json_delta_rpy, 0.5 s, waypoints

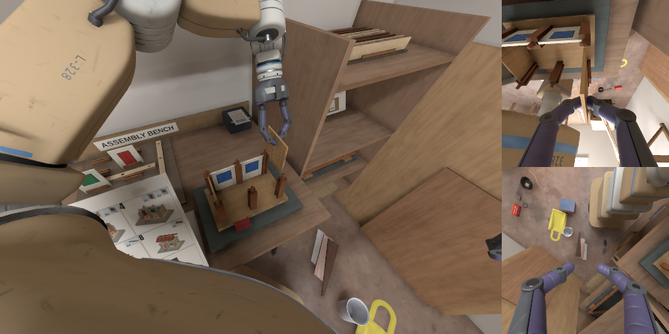R 293 -296 288, -1 0 -100, 1 100 0, 34, tips 0 -25 146, 0 25 147. L 432 115 250, -35 -34 -87, 75 -66 -4, 0, tips 0 8 145, 0 -7 146. Base. Head 25 50. Camera 89 31 551, 58 27 -77, 42 -91 0

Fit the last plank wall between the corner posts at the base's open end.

{"right": {"position": {"x": 0.2, "y": -0.1, "z": -0.1}, "rotation": {"roll": -0.1, "pitch": -0.1, "yaw": 0.0}, "thumb": {"thumb_x": 0.0, "thumb_y": -0.2, "thumb_z": 0.1}, "index": {"index_x": 0.0, "index_y": -0.1, "index_z": 0.0}}, "left": {"position": {"x": 0.1, "y": -0.9, "z": -60.5}, "thumb": {"thumb_x": 0.0, "thumb_y": -25.0, "thumb_z": -15.0}, "index": {"index_x": 0.0, "index_y": 37.5, "index_z": -27.4}}, "base": {"forward": 0.1, "left": -0.1, "turn_left": 0.0}, "head": {"pan": -0.2, "tilt": 0.0}}
